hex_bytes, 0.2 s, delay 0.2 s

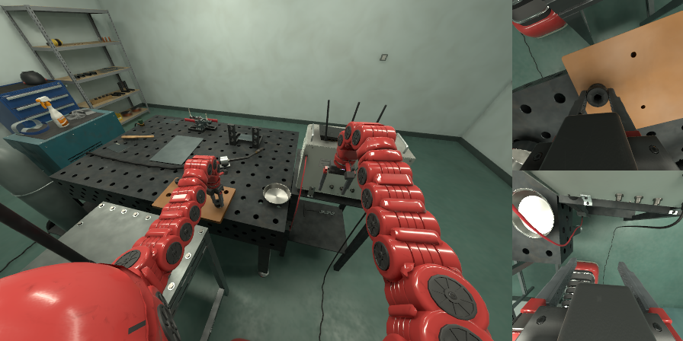R 315 527 485, 0 100 0, 97 0 -25, 80. L -194 694 548, 1 100 0, -88 1 48, 39. Camera 741, 0 66 75, 100 0 0

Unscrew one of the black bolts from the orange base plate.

8008018008008008000008007FA802800800800A0A
